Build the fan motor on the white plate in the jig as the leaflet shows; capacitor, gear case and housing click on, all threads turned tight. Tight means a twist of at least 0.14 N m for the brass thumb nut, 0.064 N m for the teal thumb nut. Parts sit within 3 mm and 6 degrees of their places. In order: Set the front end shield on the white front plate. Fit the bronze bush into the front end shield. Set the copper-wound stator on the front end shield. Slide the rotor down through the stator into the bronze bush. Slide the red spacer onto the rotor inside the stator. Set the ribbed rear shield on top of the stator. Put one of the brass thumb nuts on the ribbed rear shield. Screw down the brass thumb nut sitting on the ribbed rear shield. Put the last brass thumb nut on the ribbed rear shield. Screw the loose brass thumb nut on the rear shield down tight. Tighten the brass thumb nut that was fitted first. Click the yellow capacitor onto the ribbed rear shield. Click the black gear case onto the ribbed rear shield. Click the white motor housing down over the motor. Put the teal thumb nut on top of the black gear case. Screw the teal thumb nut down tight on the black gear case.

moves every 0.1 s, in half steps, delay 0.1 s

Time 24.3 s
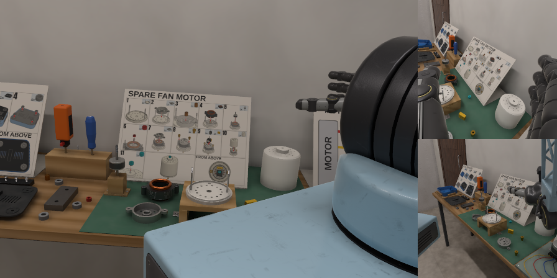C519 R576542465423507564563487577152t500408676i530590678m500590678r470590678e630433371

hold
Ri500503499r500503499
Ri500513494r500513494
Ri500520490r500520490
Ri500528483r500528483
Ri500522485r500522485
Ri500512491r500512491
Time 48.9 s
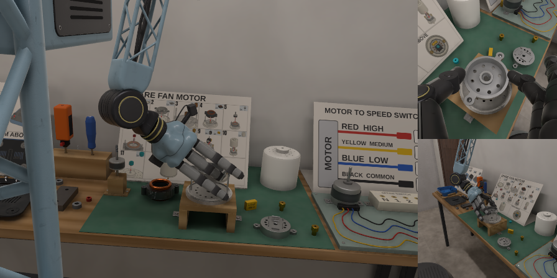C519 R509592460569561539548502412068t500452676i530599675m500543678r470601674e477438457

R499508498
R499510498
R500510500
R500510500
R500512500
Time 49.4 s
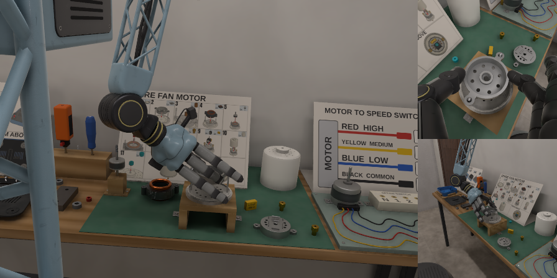C519 R509594460569561539548501412068t500452676i530599675m500543678r470601674e478441457

R500512500
R500510500
R500510500
R500512500
R500512500
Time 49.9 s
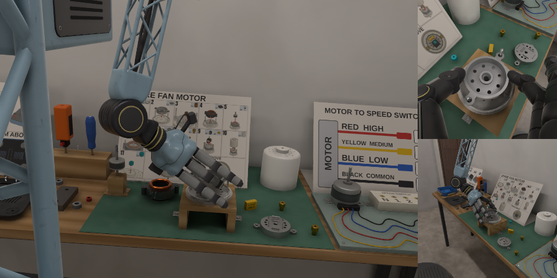C519 R509597460569561539548501412068t500452676i530599675m500543678r470601674e478444458

R499510498
R499510498
R500512500
R500512500
R500510500e507510500
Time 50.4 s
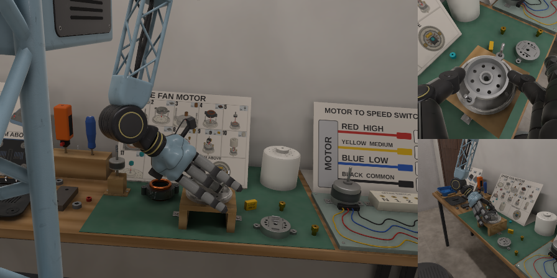C519 R509601460569561539548501412068t500452676i530599675m500543678r470601674e477448459

R500508500
R500508500
R498506501
R497506500
R499506498
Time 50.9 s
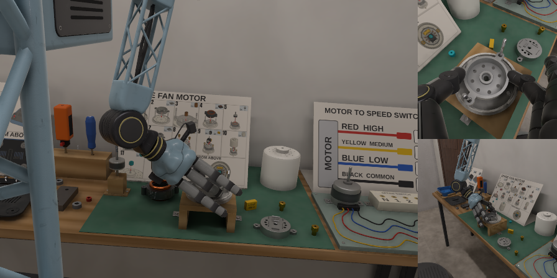C519 R509603461569561539548502412068t500452676i530599675m500543678r470601674e478450459

R500506497
R500500500500500500500
hold
R500500500497500500500
hold
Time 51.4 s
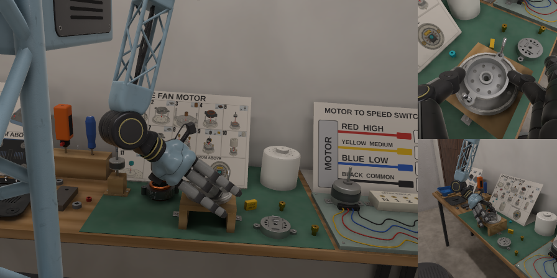C519 R509603461569560539548502412068t500452676i530599675m500543678r470601674e478450459

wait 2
Rt500519497m500471493r500499500
R500500497t500509499m500487498
Rt500499500m500500501r500501500
Rm500501500
Rt500499500
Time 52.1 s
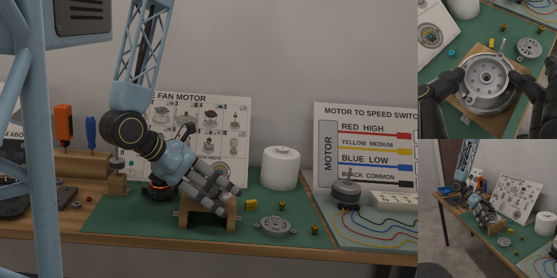C519 R509603460569561539548502412072t500450676i530599675m500545679r470602674e478450459

Rt500499500m500500499r500499500
Rt500498500m500501500
Rt500494500i500505497m500506500r500504497
Rt500491500i500514492m500511500r500514491
Rt500489500i500515491m500512500r500516490
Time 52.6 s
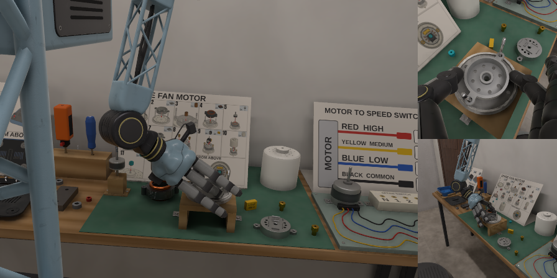C519 R509603460569561539548502412081t500445676i530604672m500550678r470605671e478450459

R500500500i500513491m500512500r500516489
Rt500496500i500508493m500512500r500511491
Ri500506495m500513500r500507494
Rm500513499r500505496
Rm500501500
